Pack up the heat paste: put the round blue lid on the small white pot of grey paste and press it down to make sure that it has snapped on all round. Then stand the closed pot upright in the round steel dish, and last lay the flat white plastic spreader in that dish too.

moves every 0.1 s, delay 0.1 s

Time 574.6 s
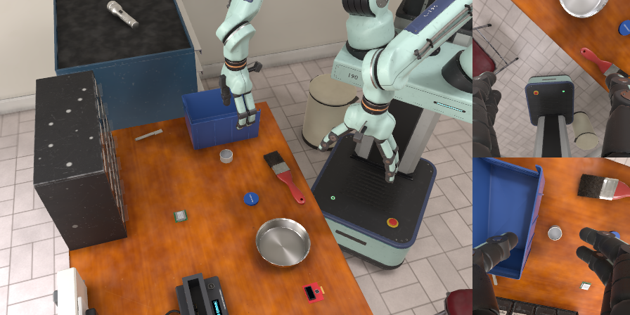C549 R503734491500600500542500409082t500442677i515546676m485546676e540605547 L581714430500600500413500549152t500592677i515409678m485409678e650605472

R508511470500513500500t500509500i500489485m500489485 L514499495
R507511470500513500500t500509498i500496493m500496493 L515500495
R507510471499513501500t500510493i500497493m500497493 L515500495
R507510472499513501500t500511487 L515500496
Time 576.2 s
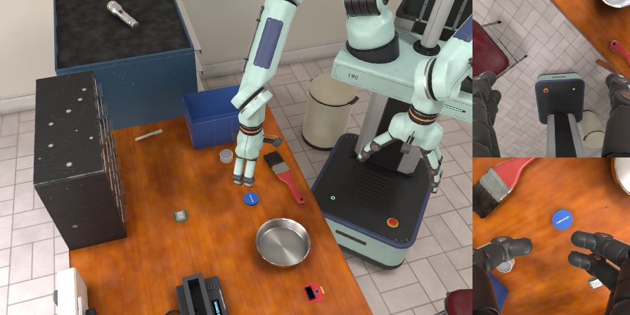C549 R513752451500600500470500405048t500464659i515535660m485535660e544624512 L605714423500600500413500549152t500592677i515409678m485409678e665598469

R503516489 L510500496
R503515491500500500500 L510500497
R502516493 L509500498
R501516495 L508499498
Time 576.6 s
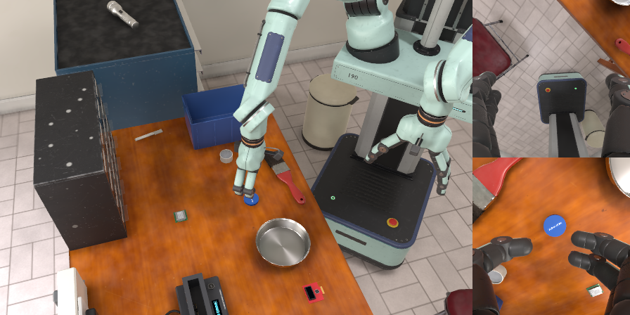C549 R514759446500600501467501405048t500464659i515535660m485535660e544632506 L609714421500600500413500549152t500592677i515409678m485409678e668597468

R501515497 L507499497
R501515498 L506500498
R500514499 L505500498
R500513500 L503500499
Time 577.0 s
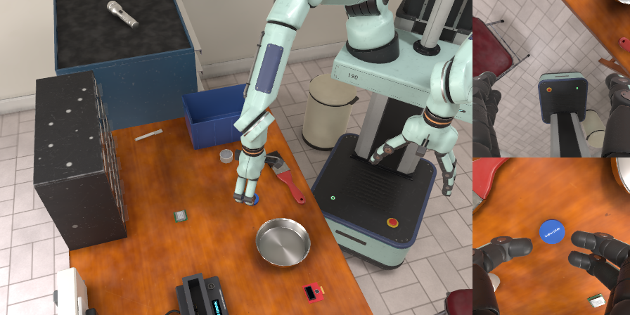C549 R514766445500600500467500405048t500464659i515535660m485535660e543636503 L612713420500600500413500549152t500592677i515409678m485409678e670596468

R500511500 L502500500
R500507500
hold
L500500500
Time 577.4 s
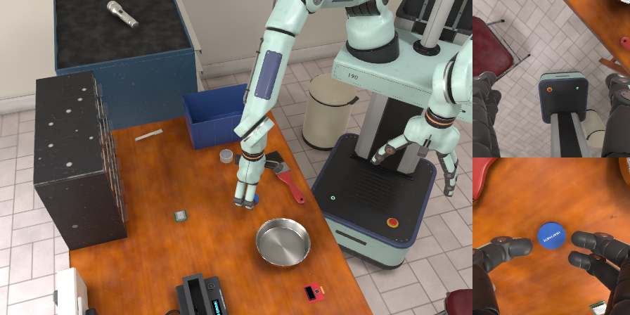C549 R514769445500600500467500405048t500464659i515535660m485535660e543638503 L612714420500600500413500549152t500592677i515409678m485409678e670596468

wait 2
R501503500
R502508500
R502513501
R501514501
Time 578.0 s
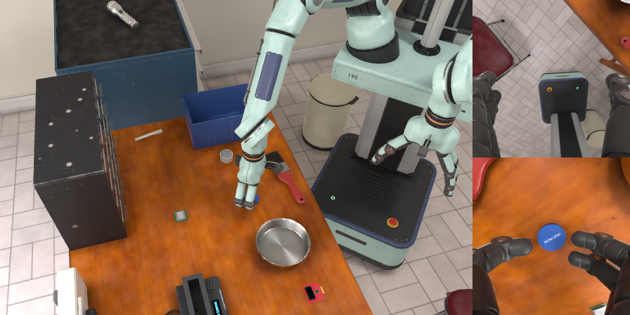C549 R515771445500600500468500405048t500464659i515535660m485535660e543640502 L612714420500600500413500549152t500592677i515409678m485409678e670596468

R501512500
R501509500
R500506500
R500503500
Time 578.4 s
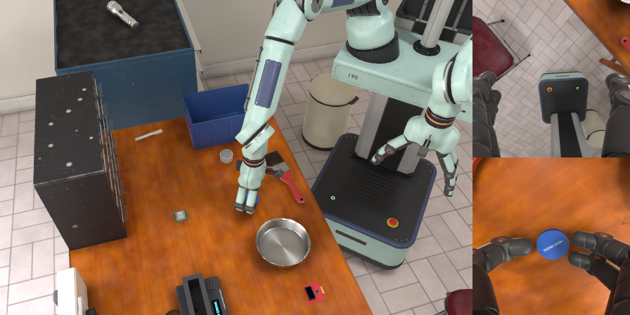C549 R515776445500600500467500405048t500464659i515535660m485535660e542643501 L612714420500600500413500549152t500592677i515409678m485409678e670596468

R500502500
hold
Rt500503500i500496500m500496500
Rt500505500i500495500m500495500
R501501500
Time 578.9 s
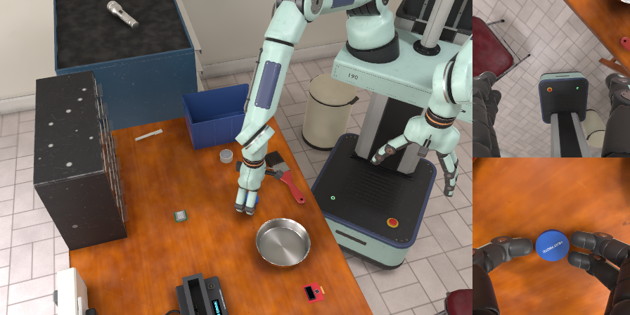C549 R515777445500600500467500405046t500465659i515533660m485533660e542643501 L612714420500600500413500549152t500592677i515409678m485409678e670596468

Rt500504500i500495500m500495500
Rt500505500i500496500m500496500
Rt500499500i500499500m500500501
Rt500501499m500499500
Rt500502498i500499499
Rt500503499
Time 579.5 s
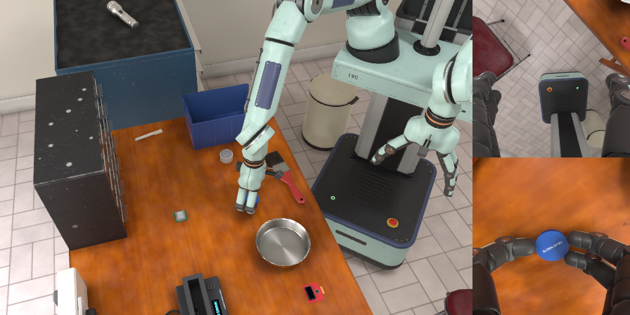C549 R515777445500600500467500405038t500469658i515529660m485529660e542643501 L612714420500600500413500549152t500592677i515409678m485409678e670596468

Rt500503500i500498500m500498500
Rt500503500
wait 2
R500494501m500498499
R499487501500501500500
R498478504500504500500
R496473509500508500500
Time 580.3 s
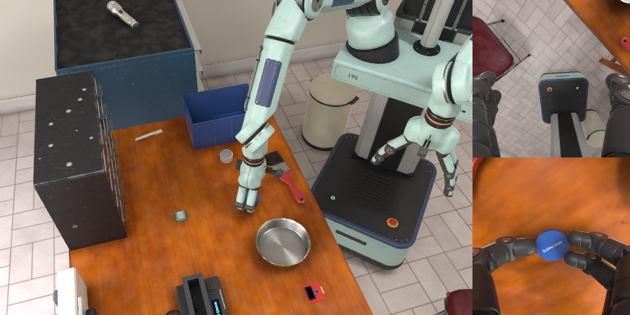C549 R515774445500600500467500406037t500469659i515529660m485529660e543641501 L612714420500600500413500549152t500592677i515409678m485409678e670596468

R490473520500511500500t500503499i500498499m500498500
R484477532500514500500i500498499
R481485540500515499500t500500501i500499501m500500501
R487493527500510499500t500502501i500496501m500497501
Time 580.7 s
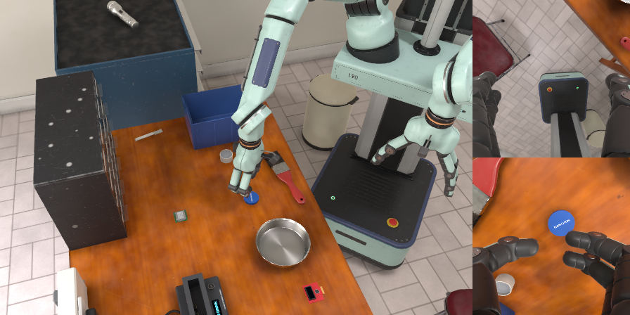C549 R511764454499600500453499412032t500472658i515527659m485527659e542631508 L612714420500600500413500549152t500592677i515409678m485409678e670596468

R495499510t500503501i500496501m500496501
Rt500504500i500495500m500495500
R500500500500500500500t500504500i500495500m500495500
Rt500503500i500495500m500495500
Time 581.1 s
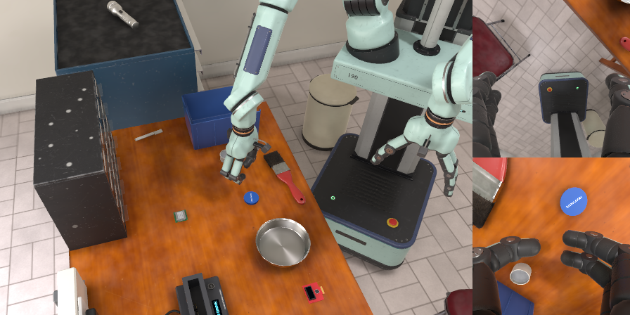C549 R508762461500600499445500416026t500475659i515523660m485524660e540628512 L612714420500600500413500549152t500592677i515409678m485409678e670596468

Rt500503500i500495500m500495500
R501500499t500503500i500495500m500495500
Rt500504500i500495500m500495500
Rt500504500i500495500m500495500
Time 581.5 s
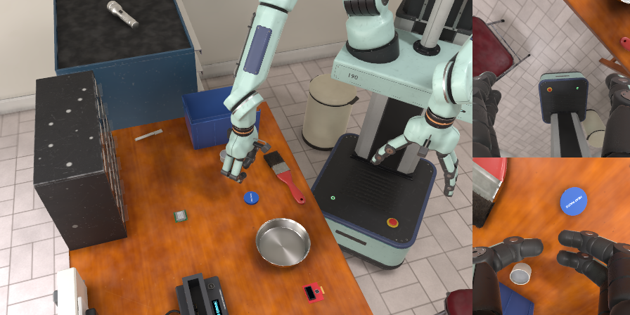C549 R508762461500600499445499416017t500478659i515517660m485518660e540628513 L612714420500600500413500549152t500592677i515409678m485409678e670596468

Rt500504500i500495500m500495500
Rt500504500i500495500m500495500
Rt500504500i500495500m500495500
Rt500505500i500495500m500495500
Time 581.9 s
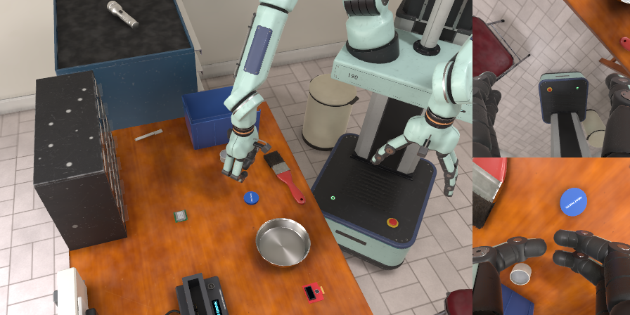C549 R508762461500600499445499416005t500484659i515511660m485512660e541628513 L612714420500600500413500549152t500592677i515409678m485409678e670596468

R501500497500498500500t500498500i500506500m500505500
R505500490500494500500t500493500i500511500m500510500
R509500482500491500500t500489500i500514500m500514500
R513502476501489500500t500488500i500513500m500513500 L500500500
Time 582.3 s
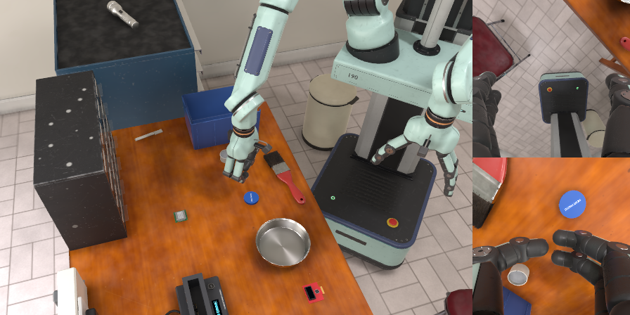C549 R509762459500600499448499414007t500483659i515513660m485513660e541628512 L612714420500600500413500549152t500592677i515409678m485409678e670596468

R514506473501489500500t500488501i500513500m500513500
R512512475500489501500t500488501i500512500m500512500
R509516483500491501500t500491501i500510500m500510500
R505516491500495500500
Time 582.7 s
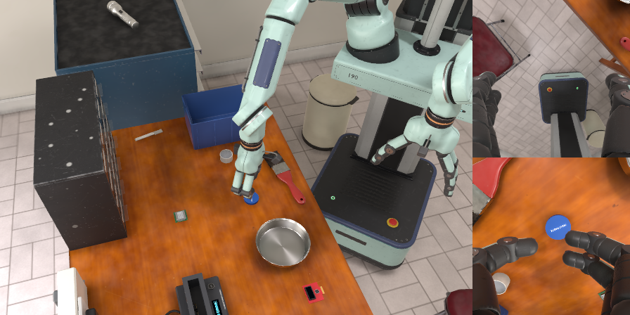C549 R514765447500600500464500407040t500467660i515530660m485530660e543635504 L612714420500600500413500549152t500592677i515409678m485409678e670596468

R501513497
R500507500t500499499
hold
Rt500500499
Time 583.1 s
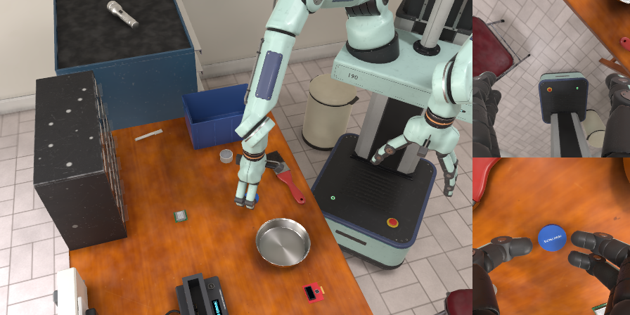C549 R515770446500600500467500406048t500464660i515535660m485535660e543638503 L612714420500600500413500549152t500592677i515409678m485409678e670596468

hold
R500501500
R500505500
R500510500
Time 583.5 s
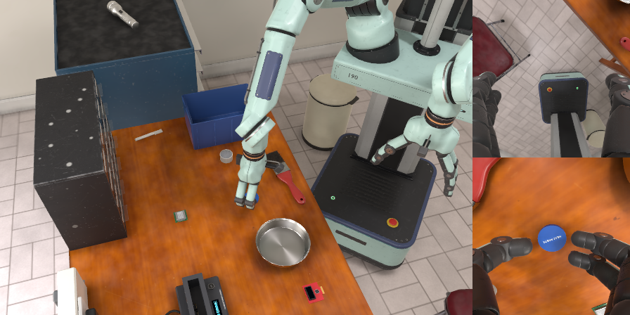C549 R515771446500600500467500406048t500464659i515535660m485535660e543639502 L612714420500600500413500549152t500592677i515409678m485409678e670596468

R500513500
R500513500
R500510500
R500508500t500501500i500499500m500499500
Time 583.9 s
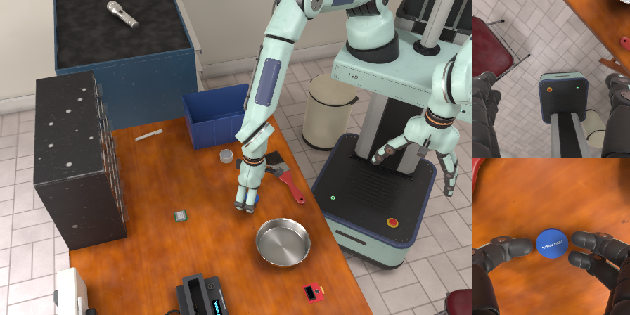C549 R515775446500600500467500406048t500464659i515535660m485535660e542642501 L612714420500600500413500549152t500592677i515409678m485409678e670596468

R500505500t500504500i500495500m500495500
Rt500505500i500495500m500495500
Ri500495500m500495500
R501501501t500504500i500495500m500495500
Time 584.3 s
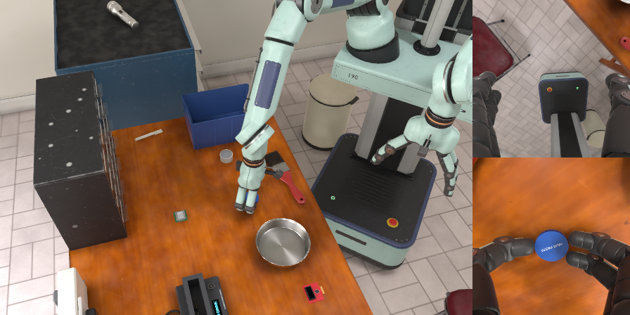C549 R515777446500600500467500406041t500467659i515531660m485531660e542643501 L612714420500600500413500549152t500592677i515409678m485409678e670596468

Rt500505500i500495500m500495500
Rt500500499i500499500m500501500
Rt500501499m500499500
Rt500503498i500499499m500498499
R500500500
Ri500498499m500497499
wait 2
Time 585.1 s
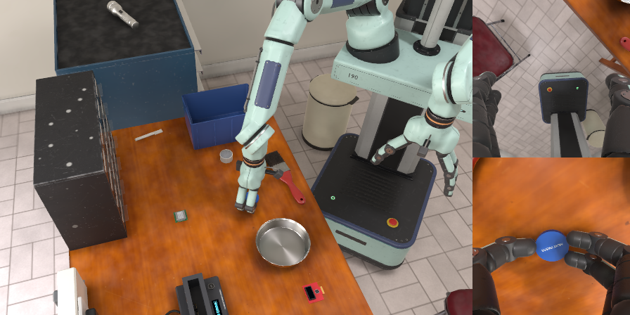C549 R515777446500600500467500406037t500469658i515528660m485529660e542643501 L612714420500600500413500549152t500592677i515409678m485409678e670596468

R500498500
R500496500
R500493500
R501491500
R500486501500503500500
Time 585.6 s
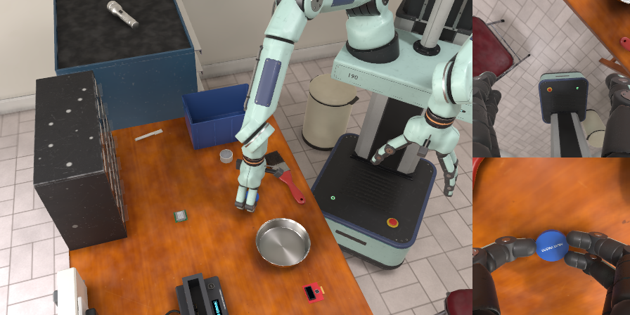C549 R515774446500600500467500406037t500469658i515528660m485529660e542641502 L612714420500600500413500549152t500592677i515409678m485409678e670596468

R499481503500508500500
R495477511500512500500
R490476521500514500500
R483480534500514500500
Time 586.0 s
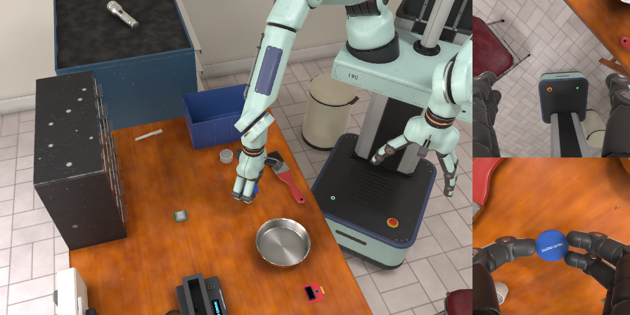C549 R513765450500600500453500412037t500469658i515528660m485529660e543633506 L612714420500600500413500549152t500592677i515409678m485409678e670596468

R479487544501515500500
R476494549501515500500
R476497549500515499500
R478500546500515499500
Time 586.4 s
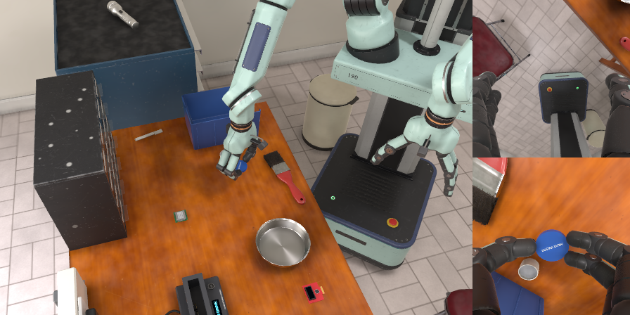C549 R505762467499600500437500423037t500469658i515528660m485529660e541626514 L612714420500600500413500549152t500592677i515409678m485409678e670596468

R480501542500515500500
R483503536501515500500
R485505530501515500500
R489507521500512500500
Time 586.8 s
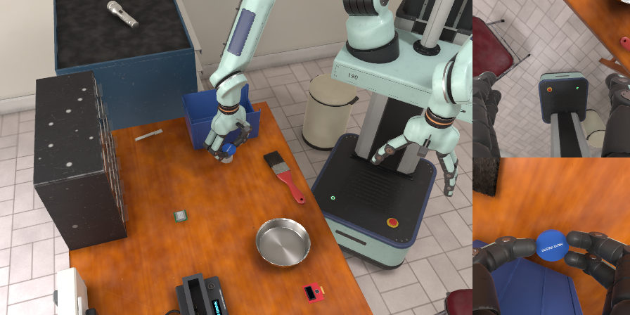C549 R497762484500600500421500439037t500469658i515528660m485529660e536623523 L612714420500600500413500549152t500592677i515409678m485409678e670596468

R493509514500509500500
R498506506500505500500
hold
R500500500
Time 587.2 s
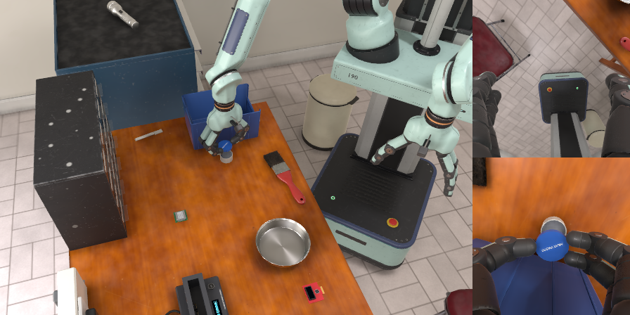C549 R494765490500600500415500448037t500469658i515528660m485529660e534624525 L612714420500600500413500549152t500592677i515409678m485409678e670596468

hold
hold
R502503497
R503506494
R502509493
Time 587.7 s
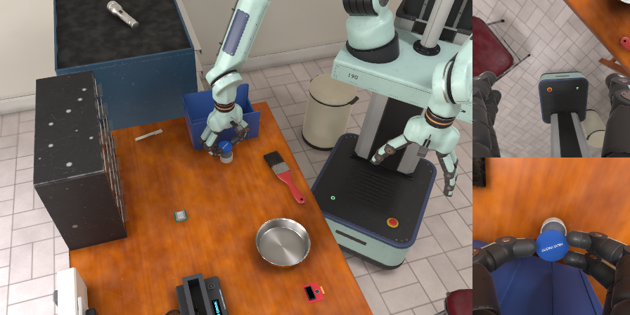C549 R495766489500600500415500448037t500469658i515528660m485529660e534625525 L612714420500600500413500549152t500592677i515409678m485409678e670596468

R501510495
R501509497
R501507499
R500506500
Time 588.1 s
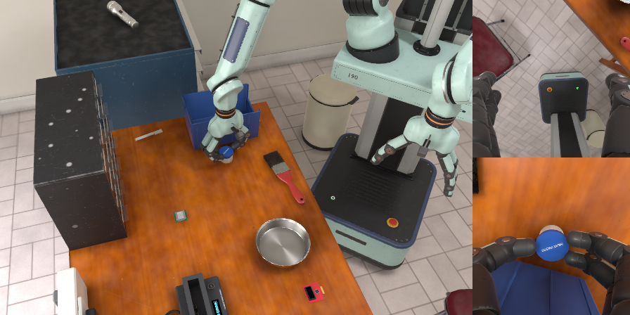C549 R495770487500600500415500448037t500469658i515528660m485529660e533628522 L612714420500600500413500549152t500592677i515409678m485409678e670596468

R500505500
R500504500
R500504500
hold
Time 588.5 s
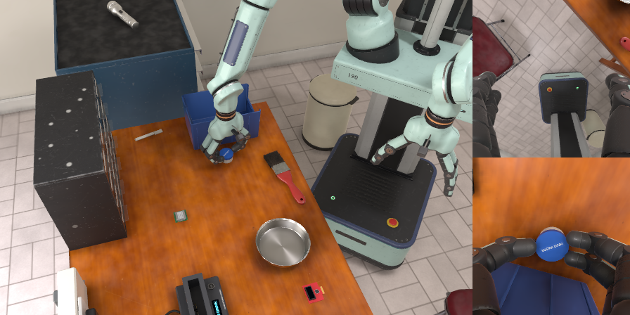C549 R495772487500600500415500448037t500469658i515528660m485529660e532629521 L612714420500600500413500549152t500592677i515409678m485409678e670596468

hold
R500502501t500504500i500497500m500496499
R500504501t500508498i500494498m500493497
R500505500t500512496i500490497m500489496
R500507500500501500500
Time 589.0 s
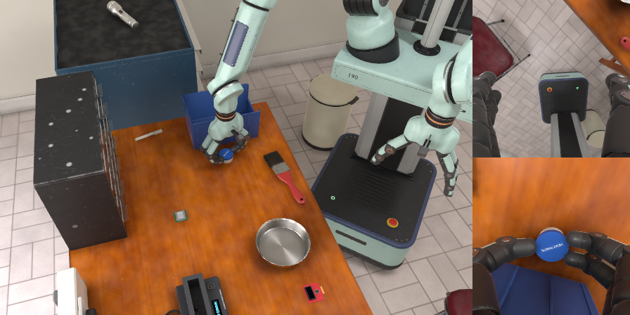C549 R495773487500600500415500448037t500469658i515528659m485529659e532630521 L612714420500600500413500549152t500592677i515409678m485409678e670596468

R500509500
R501510501
R501510501
R501511501
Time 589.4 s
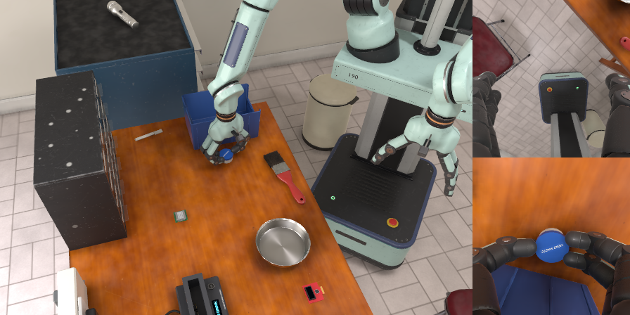C549 R495773487499600499414499449035t500470657i515527658m485528658e532630521 L613713420500600500413500549152t500592677i515409678m485409678e670596468

R501511501
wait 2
R501506501t500510498i500494499m500493499
R501502501t500506499i500496500m500495500
R501502501t500502499i500498500m500498500
